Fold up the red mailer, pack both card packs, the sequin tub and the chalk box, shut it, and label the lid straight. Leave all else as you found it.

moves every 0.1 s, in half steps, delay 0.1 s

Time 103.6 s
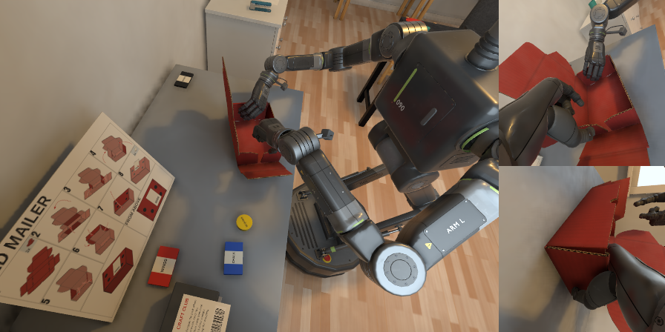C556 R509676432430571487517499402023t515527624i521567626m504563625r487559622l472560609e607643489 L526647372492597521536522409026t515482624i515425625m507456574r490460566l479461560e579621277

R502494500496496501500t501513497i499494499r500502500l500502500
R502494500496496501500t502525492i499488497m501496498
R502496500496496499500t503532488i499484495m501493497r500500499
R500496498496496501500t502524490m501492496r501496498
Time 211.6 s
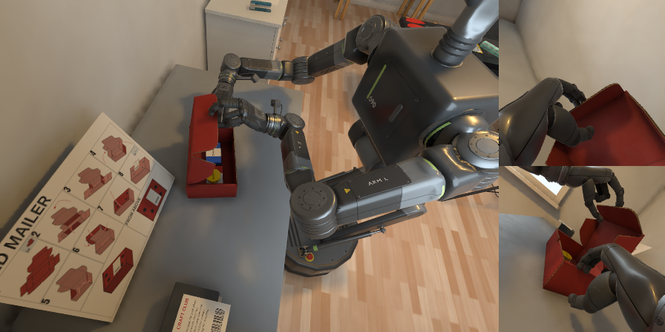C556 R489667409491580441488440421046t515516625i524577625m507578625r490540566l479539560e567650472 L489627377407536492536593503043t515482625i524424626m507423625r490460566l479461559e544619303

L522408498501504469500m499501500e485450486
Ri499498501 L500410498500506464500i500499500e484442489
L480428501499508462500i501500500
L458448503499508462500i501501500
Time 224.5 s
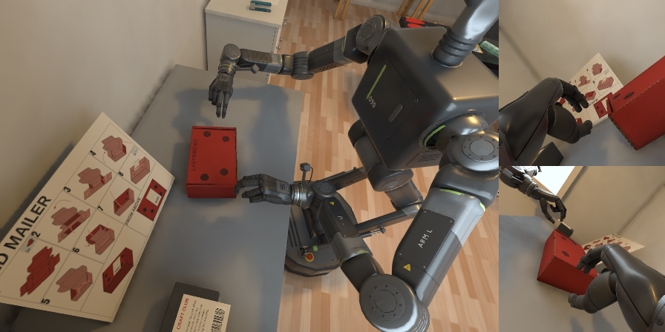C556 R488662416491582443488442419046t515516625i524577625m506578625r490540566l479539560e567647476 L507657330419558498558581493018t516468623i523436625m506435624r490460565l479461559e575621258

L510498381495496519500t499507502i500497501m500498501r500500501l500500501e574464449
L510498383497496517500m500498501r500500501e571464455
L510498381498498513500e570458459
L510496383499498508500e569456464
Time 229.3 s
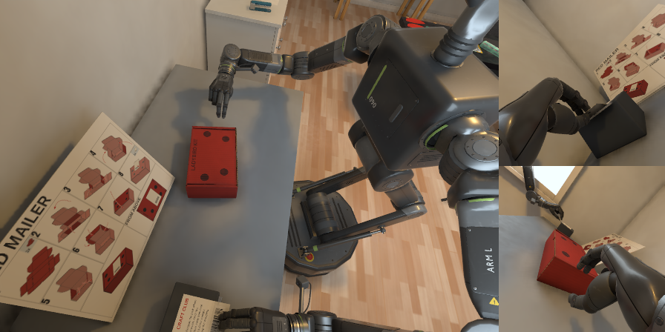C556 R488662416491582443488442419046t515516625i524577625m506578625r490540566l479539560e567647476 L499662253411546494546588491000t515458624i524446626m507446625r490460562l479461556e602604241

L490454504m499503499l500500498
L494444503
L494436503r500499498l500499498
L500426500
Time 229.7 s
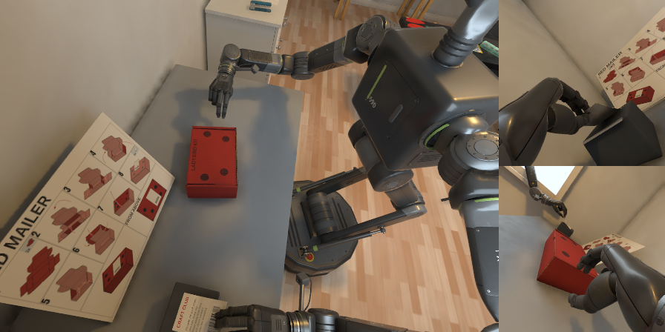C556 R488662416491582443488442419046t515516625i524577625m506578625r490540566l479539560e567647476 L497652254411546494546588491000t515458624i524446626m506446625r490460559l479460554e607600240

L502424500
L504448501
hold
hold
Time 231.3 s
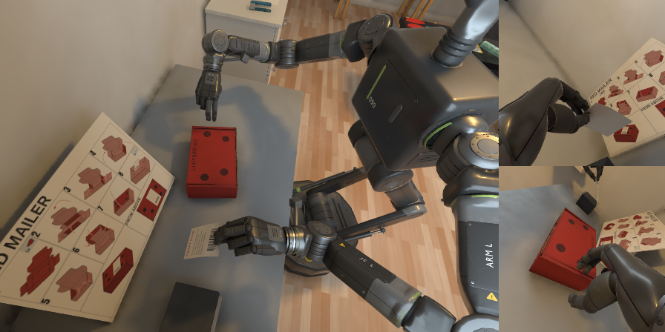C556 R480656409498599488491488401046t515516625i524577625m506578625r490540566l479539560e547634472 L494636295412546487547588493000t515458624i524446626m506446625r490458558l478459553e595601243

R470490469534494496500 L490500630498490500500e388548566
R466486465526496498500 L490500628498490500500e390550580
R471488471516498499500 L490500628498492500500e396550591
R483490483 L492498627498492500500e406548600
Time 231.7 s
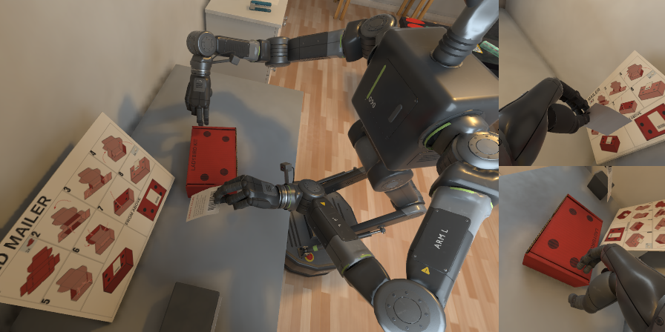C556 R473654403501600509495509401046t515516625i524577625m506578625r490540566l479539560e536626461 L492637320413546481547588495000t515458624i524446626m506446625r490458558l478459553e573609255

R497496496 L492498627498492500500e414546610
L492498629498492500500e423542619
L492498627498494500500e434538623
L492500627498494500500e445532625
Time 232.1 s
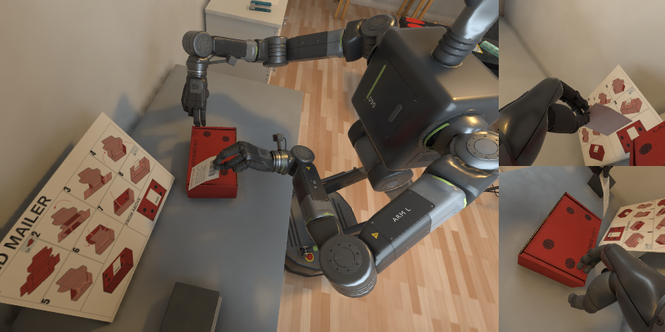C556 R472654402501599511495511401046t515516625i524577625m506578625r490540566l479539560e533624458 L490637344414545475548588497000t515458624i524446626m506446625r490458558l478459553e556618275

L491500623e462540622
L491502623e488560620
L494512605e507564600
L497526576
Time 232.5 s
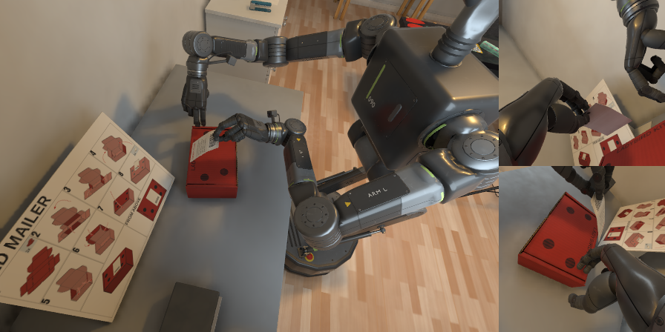C556 R472654402501599511495511401046t515516625i524577625m506578625r490540566l479539560e533624458 L488637369415545473548588497000t515458624i524446626m506446625r490458558l478459553e549627299

R502498498 L499530541
L501518516
hold
hold
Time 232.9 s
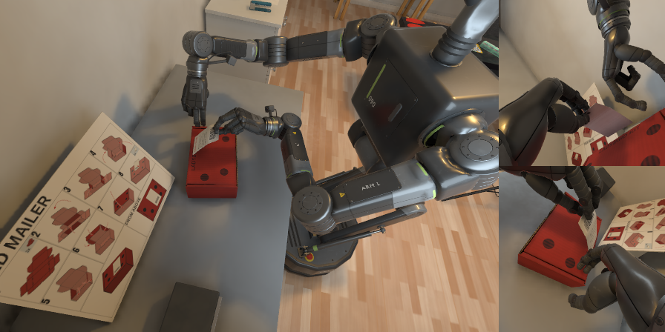C556 R472654402501599511495511401046t515516625i524577625m506578625r490540566l479539560e533624458 L487642377415545473548588497000t515458624i524446626m506446625r490458558l478459553e551633310

L502498498
hold
hold
L501498496
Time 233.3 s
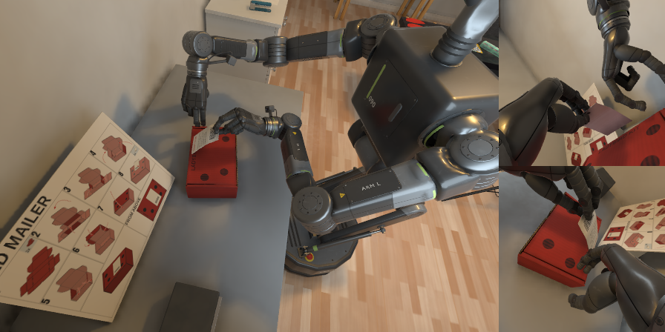C556 R472654402501599511495511401046t515516625i524577625m506578625r490540566l479539560e533624458 L487642377415545473548588497000t515458624i524446626m506446625r490458558l478459553e551633310

hold
hold
L504496497
hold
hold
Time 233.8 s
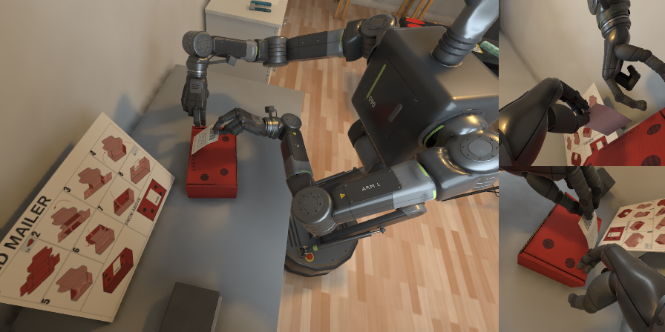C556 R472654402501599511495511401046t515516625i524577625m506578625r490540566l479539560e533624458 L487642376415545473548588497000t515458624i524446626m506446625r490458558l478459553e551633309

L502510498
L500520498502498502500
L504526497
R503498493 L510524498500500502500
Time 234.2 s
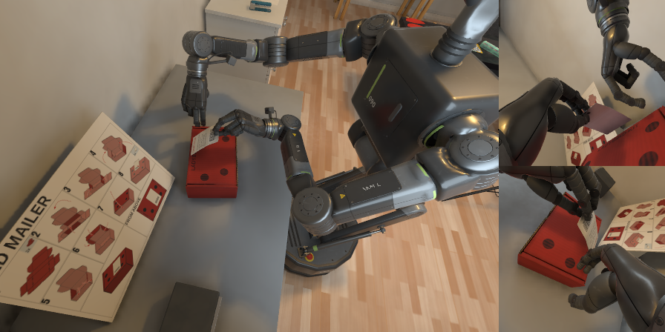C556 R472654402501599511495511401046t515516625i524577625m506578625r490540566l479539560e533624458 L487644376415545473547588497000t515458624i524446626m506446625r490458558l478459553e551634310

R503498461 L518526499e516522501
R505500426500500502500 L524532500e527534501
R506506404 L526536499
R506516408 L526540498i499504498m500504498
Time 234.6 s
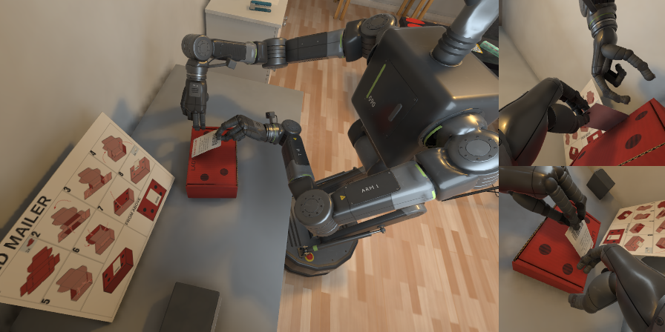C556 R472654396501599511495511401046t515516625i524577625m506578625r490540566l479539560e532624454 L490649376414544473547588497000t515458624i524446626m506446625r490458558l478459553e554639310

R505532436 L520540499
R504546465 L516538501
R502538489
L506502501t501497499i499503499m500503499e508512501
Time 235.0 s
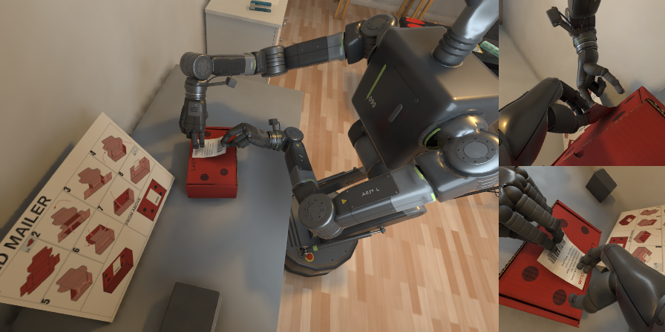C556 R473660383501599511495511401046t515516625i524577625m506578625r490540566l479539560e531626446 L494657376414544473547588498000t515458624i524446625m506446625r490458558l478459553e558643311

Ri500502501 Lt500499500i500501500m500501500
R502510502i500503501m500502501 Lt500500499i500499500m500499500
Rm500503501 Lt500501500m500498500
Ri500504501 Lt500501500i500498500m500497500
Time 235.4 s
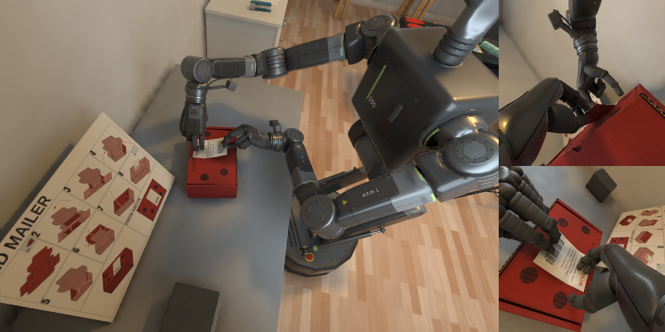C556 R472661382500600510495510401044t515516625i524575625m506576625r490540566l479539560e531627445 L494658376415544473547588497000t515459625i524446625m506446625r490458558l478459553e559645311

Ri500505501 Lt500502500i500497500m500496500
Rm501504502 Lt500507500i500494500m500494500r500500501l500500501
Ri500505501 Lt500511499i500493500m500493500r500500502l500501504
Ri500506501 Lt500510499m500496500
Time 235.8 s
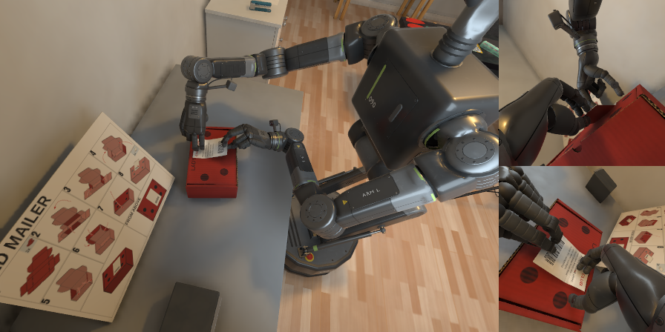C556 R472661382500600509495509401045t515516625i524576625m506576625r490540566l479539560e531627445 L494658376414544473547588497006t515463625i524442625m506441625r490458559l478459553e559645311

Ri500506500m500504501 Lt500507498r500500502l501501504
Lt500504499r500500502
Ri500506500m500505501 Ll500500502
Rm500505502 Lt499500500r500500502l500500502
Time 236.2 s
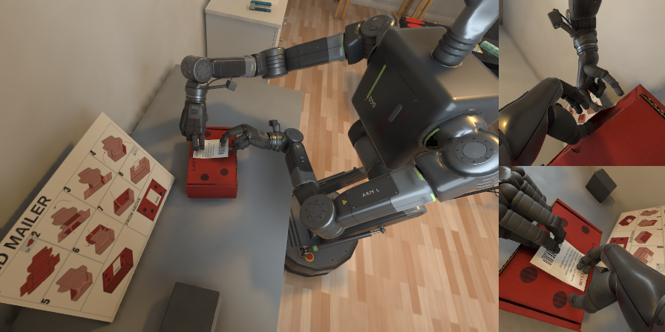C556 R472661382500600509495509401045t515516625i524576625m507577625r490540566l479539560e531627445 L494658376414544473547588497021t515473624i524437625m506437625r490458561l479461558e559645311

Ri500506501 Lt499499500
Rm500505502 Lt499498500r499500502
Lt500497500
Rm500505502 L508498499t500497501
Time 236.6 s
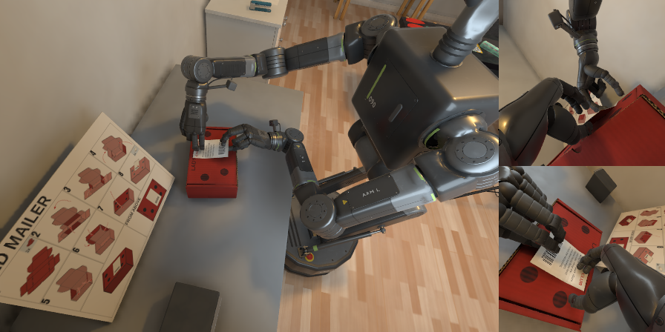C556 R472660382500600509495509401046t515516625i523577625m507577625r490540566l479539560e531627445 L494658376414544473547588497021t515473624i524437625m506437625r490458564l479461559e559645311

L518498499r500501501e514512500
Ri500506500 L535498500t500498500e526524498
Rm499506502 L553498503t499498500e538534497
Ri500504500 L574504507503498493500r500501501e555548503
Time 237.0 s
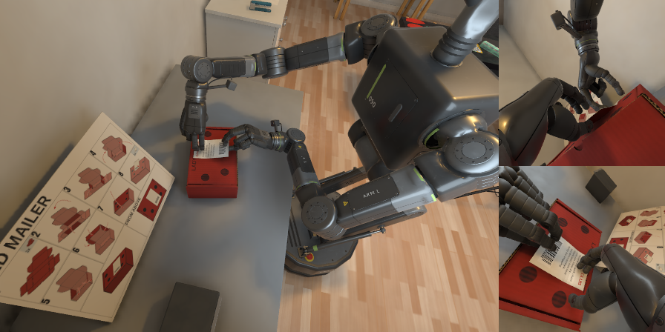C556 R472660382500600509495509401047t515516625i524579626m507577625r490540566l479539560e531627445 L496658376414544473547588498018t516470625i524437625m506437625r490459565l479461560e562647311

L583512510507494483500t499500500e576560515
Ri501502501 L567534511509494472500e572554520
Ri501501501 L534558506508496466500e549534514
Ri501500500 L498562498505498469500
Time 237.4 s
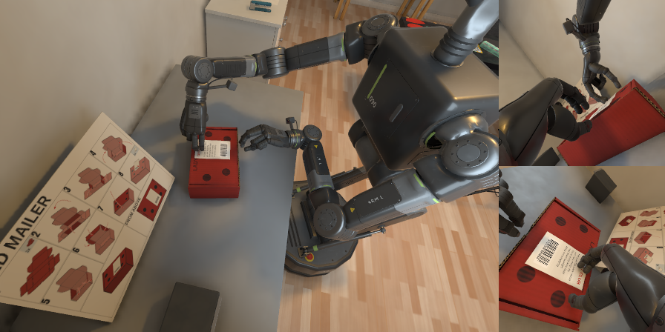C556 R473660382499600509495509401048t515516625i523581626m506578626r490540566l479539560e531627445 L512662378422556473558582503017t515469625i524437625m506437625r490460566l479461560e576658313

L479548498501500473500
R513516502i501499500 L479524498501500482500
R531520505i501499500m500505501 L487508498
R552522505i501498500 Lm500498501
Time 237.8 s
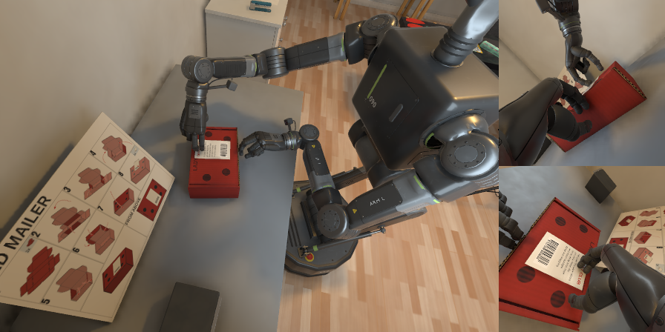C556 R473660382499600509494509401048t515516625i524580626m505578625r490540566l479539560e532628447 L510671378432568474570572504016t515470625i524437625m506439624r490460566l479461560e576658314

R566522507505500495500e525526538
R572522506i501499500m501503501 L495502497m500496502
R574522507m501501501
R570522508 Lm501495502
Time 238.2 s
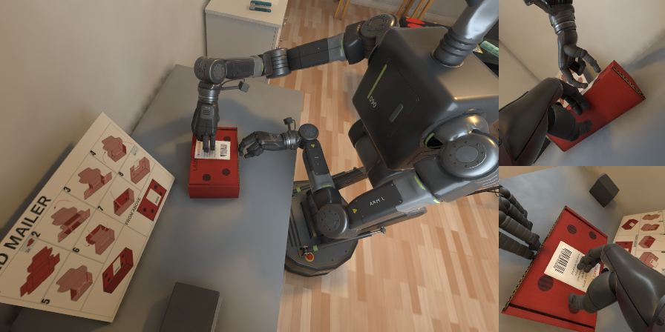C556 R484661382499600508493508401047t515516625i524577625m505580625r490540566l479539560e537633454 L510671379432568474570571504016t515469625i524437625m506439624r490460566l479461560e576658314

R560518508m502502502 Lm501495502
R545518504i501502501m502502502 Lm501494502
R527518503
hold
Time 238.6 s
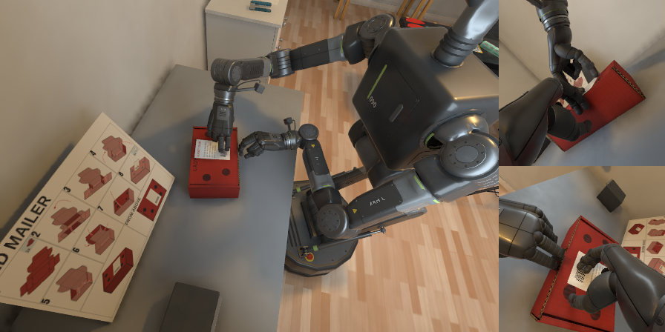C556 R493661383499600509494509401046t515516625i524577625m506578625r490540566l479539560e540635458 L510671378432568474570571504016t515469625i524437625m506439625r490460566l479461560e576658314

Lm501494502
Lm501493502
R505516503i501503500 L501498496t500502500i500498500m501491502
R505510503m501503502 L532488484t500508500i500492500m501484502
R505500503t500497500i501505500m501506502 L561474467t500513500i500487500m500478501
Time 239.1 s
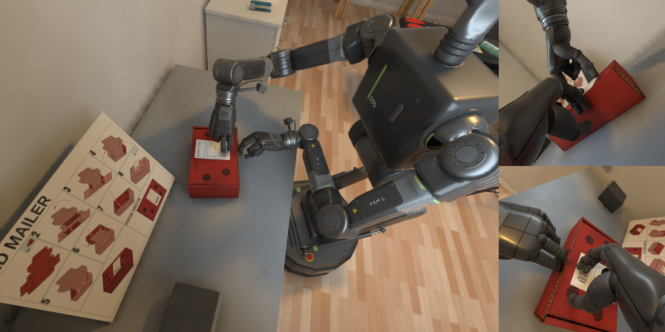C556 R494661383499600509494509401046t515516625i524577625m506578625r490540566l479539560e540635458 L510671378432568474570571504018t515470625i524437625m507437625r490460566l479461560e576659314

R504468501t500492500i500511500m501512502 L572458447t500517500i500484500m499480499
R502432500t500487500i500514500m501519501 L557446433t500518500i500483500m499487498e542510440
R495404497t500484500i499515500m500519499 L537446435500500500500t500518500i500483500m500489499e546510447
R493406497t500483499i499514500m499514498 L525456445t500518500i500483500m500488500e548510461
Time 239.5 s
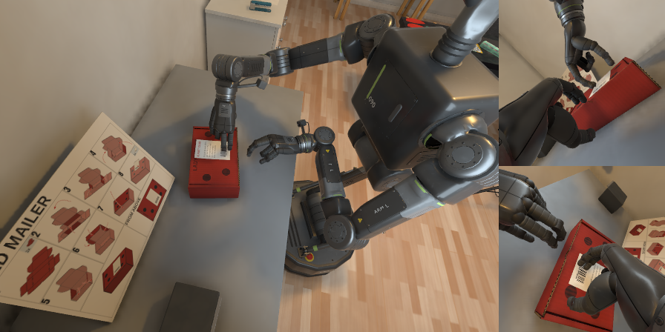C556 R494656383501599510494510401065t515509625i524588626m507590627r490540566l479539560e538633458 L521664370432569474570571504057t515488625i524419625m506412626r490460566l479461560e582660305

R493422497t500484498i499513499m499510499 L515474467t501515499i500483499m500486500e529506479
R494440499 Lt501513498i500487499m500488500
R498466500 L502498498
R500486500 Lt500504499
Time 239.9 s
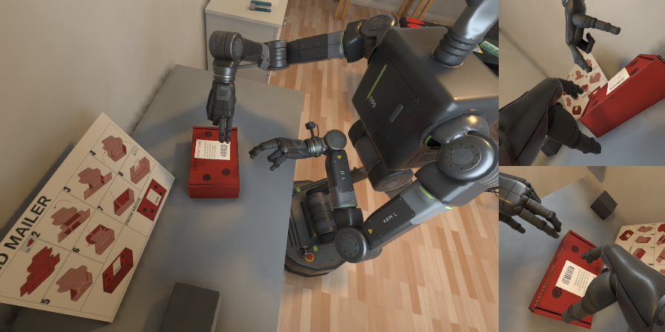C556 R493640383501599511494511401096t515489623i523604625m507606626r490540566l479539560e533625455 L524659362432569474570571504096t515508624i524396625m506397625r490460566l479461560e588662300

R502498500
hold
hold
hold
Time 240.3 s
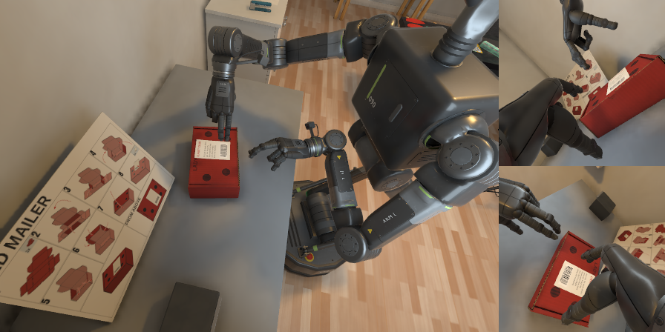C556 R493639383501599511494511401096t515488623i523604625m507606626r490540566l479539560e532624455 L524659363432569474570571504096t515512623i524396625m507394625r490460566l479461560e588662300

hold
L502500500
hold
hold
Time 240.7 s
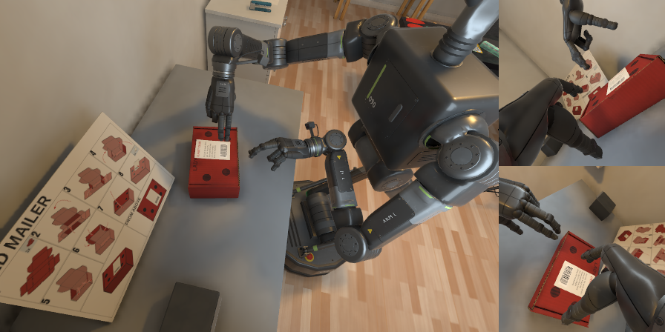C556 R493639383501599511494511401096t515488623i523604625m507606626r490540566l479539560e532624455 L524659363432569474570571504096t515512623i524396625m507394625r490460566l479461560e588662300

done
